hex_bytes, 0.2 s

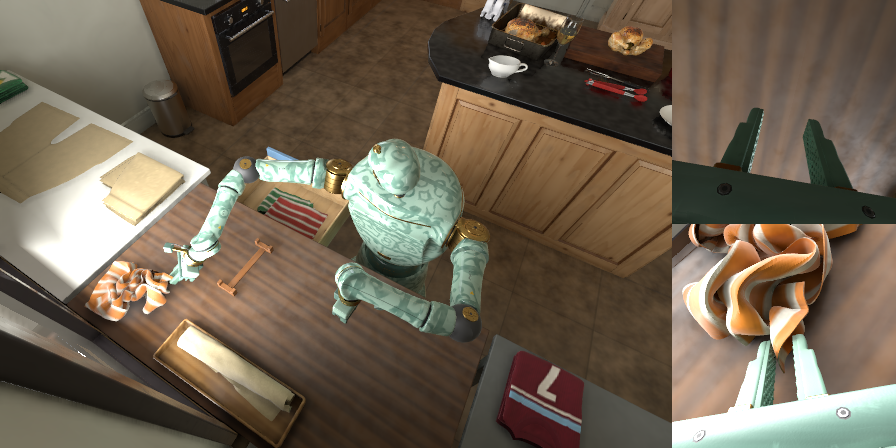R -537 1098 549, -68 70 -22, -30 0 95, 18. L 56 1009 393, 0 100 -1, -56 -1 -83, 39. Base. Camera 1920, 1 81 58, 100 -2 0

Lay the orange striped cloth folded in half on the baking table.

800800800800800800D70800800800800800800A63800800800
